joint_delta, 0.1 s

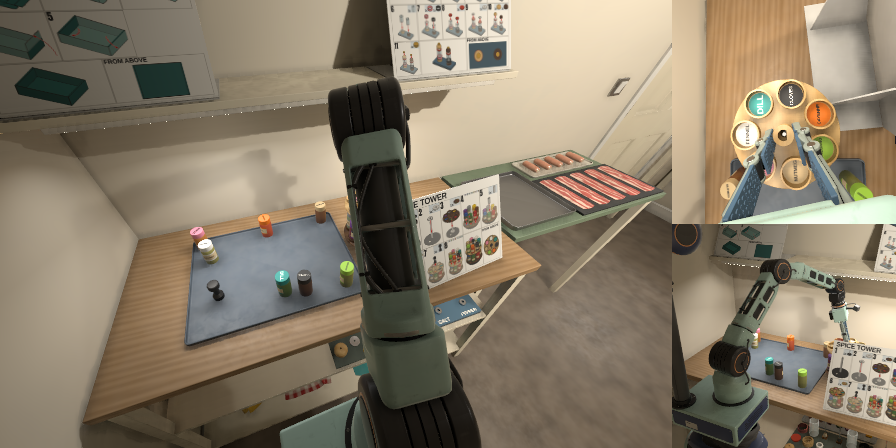R joints 8 43 -16 74 -2 56 60, 613 -253 1056, 5 -26 -96, -98 -21 1, 31. Torso joints 435. Base. Head -20 43. Camera -2 106 1577, 69 -25 -68, -35 -94 0

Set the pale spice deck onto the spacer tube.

R500509500508501483503491 B500500500 E500500
